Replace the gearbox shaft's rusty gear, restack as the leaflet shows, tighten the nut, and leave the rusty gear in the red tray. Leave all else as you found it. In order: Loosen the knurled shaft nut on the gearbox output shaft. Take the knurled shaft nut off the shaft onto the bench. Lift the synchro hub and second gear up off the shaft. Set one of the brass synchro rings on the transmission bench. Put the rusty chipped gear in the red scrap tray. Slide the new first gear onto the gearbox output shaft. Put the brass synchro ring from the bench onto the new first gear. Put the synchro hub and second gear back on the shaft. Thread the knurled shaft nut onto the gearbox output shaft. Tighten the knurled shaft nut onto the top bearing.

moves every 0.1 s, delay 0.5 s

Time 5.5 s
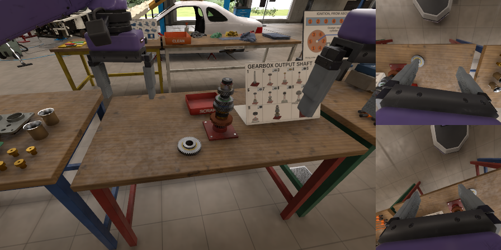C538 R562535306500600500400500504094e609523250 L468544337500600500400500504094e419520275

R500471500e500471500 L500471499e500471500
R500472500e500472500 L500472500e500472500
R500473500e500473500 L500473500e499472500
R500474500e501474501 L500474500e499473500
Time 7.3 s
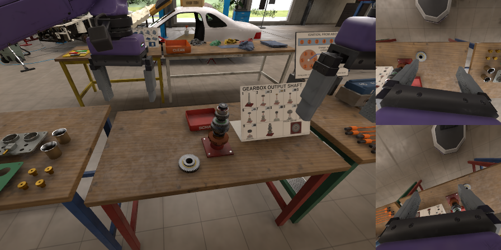C538 R562537306500600500400500504094e610524251 L468546337500600500400500504094e418520276

L524505485493511478500e486506499
L528503484493512474500e484507498
L531500484494513471500e482508498
L533496483495513467500e480509497
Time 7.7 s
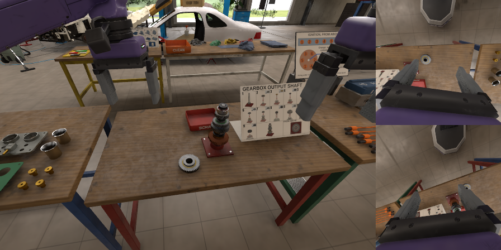C538 R562537306500600500400500504094e610524251 L471547335508600496401509509094e417520276

L534491484496512464500e478511496
L534485486498509460500e476512495
L533478491500507457500e475514495
L530473496502503455500e474515494
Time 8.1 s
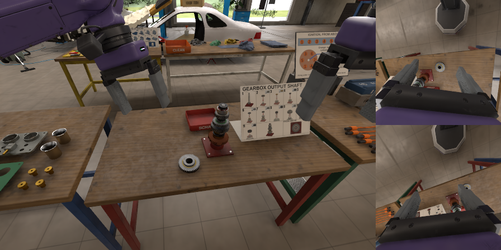C538 R562537306500600500400500504094e610524251 L479549330531594486408533519094e413522275

L525468503504498454500e473517494
L518466511505493455500e472519492
L510466521507486456500e472521491
L501469530507480459500e472523490
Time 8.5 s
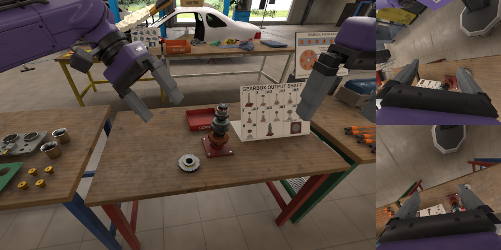C538 R562537306500600500400500504094e610524251 L490546325563574477432567528094e406525274

L491476539507474463500e471525489
L482486546506468469500e472526488
L473500550504464476500e472528487
L466518551501460484500e473529486
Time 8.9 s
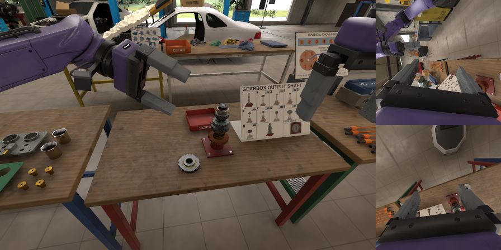C538 R562537306500600500400500504094e610524251 L498536326591535480472591532094e398530272

L461536548496459493500e474530485
L459556542492461502500e476531484
L460573530488465511500e478532484
L464582516487471519500e480532484
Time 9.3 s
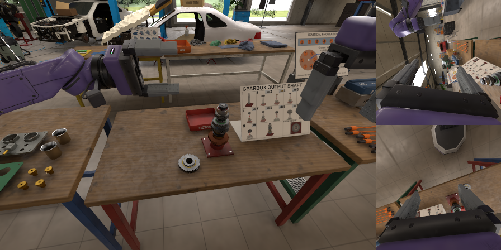C538 R562537306500600500400500504094e610524251 L496528338599496510500593536094e389537269

L471579502489479525500e483529485
L478565492494487530500e488523488
L485547487501495533500e492517491
L488532487507501535500e495512494
